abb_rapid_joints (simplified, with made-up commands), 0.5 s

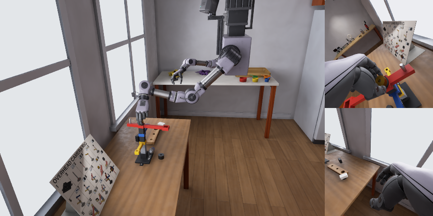R joints -4 56 116 74 -58 18, 460 -353 299, -8 46 -88, 99 17 0, 48, tips 15 16 124, 23 78 126, 5 79 125, -11 40 66, -27 38 59. L joints 40 10 64 -29 -99 79, 585 463 280, 0 -1 -100, 3 -100 1, 23, tips 15 -27 124, 22 -66 126, 5 -64 125, -11 -40 59, -27 -38 54. Torso joints 654. Base. Camera 178 1701 897, 19 -90 -38, -98 -19 -5
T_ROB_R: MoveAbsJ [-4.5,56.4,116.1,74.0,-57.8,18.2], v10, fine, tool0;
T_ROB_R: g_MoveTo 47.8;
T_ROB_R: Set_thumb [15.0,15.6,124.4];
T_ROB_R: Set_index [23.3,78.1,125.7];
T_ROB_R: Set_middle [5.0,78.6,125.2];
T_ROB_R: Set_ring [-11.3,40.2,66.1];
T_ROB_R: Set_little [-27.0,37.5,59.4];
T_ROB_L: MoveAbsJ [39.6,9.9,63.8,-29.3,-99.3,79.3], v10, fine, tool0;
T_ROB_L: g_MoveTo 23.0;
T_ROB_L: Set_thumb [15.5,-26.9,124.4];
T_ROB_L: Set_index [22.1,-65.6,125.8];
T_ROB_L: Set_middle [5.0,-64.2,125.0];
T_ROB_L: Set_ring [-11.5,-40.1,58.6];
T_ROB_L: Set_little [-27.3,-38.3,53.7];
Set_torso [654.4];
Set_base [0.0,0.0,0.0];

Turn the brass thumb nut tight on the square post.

T_ROB_R: MoveAbsJ [-4.5,56.3,116.1,73.9,-57.8,18.2], v10, fine, tool0;
T_ROB_R: g_MoveTo 47.9;
T_ROB_R: Set_thumb [15.1,15.5,124.4];
T_ROB_R: Set_index [23.8,78.1,125.7];
T_ROB_R: Set_ring [-11.4,40.3,65.6];
T_ROB_R: Set_little [-27.4,37.9,59.0];
T_ROB_L: MoveAbsJ [24.4,23.0,89.5,7.4,-80.5,24.3], v300, fine, tool0;
T_ROB_L: g_MoveTo 7.7;
T_ROB_L: Set_thumb [17.5,-55.0,114.4];
T_ROB_L: Set_index [21.1,-50.1,120.3];
T_ROB_L: Set_middle [5.0,-53.1,119.9];
T_ROB_L: Set_ring [-11.6,-41.9,56.1];
T_ROB_L: Set_little [-27.3,-39.5,51.4];
Set_base [-0.2,-0.2,0.0];
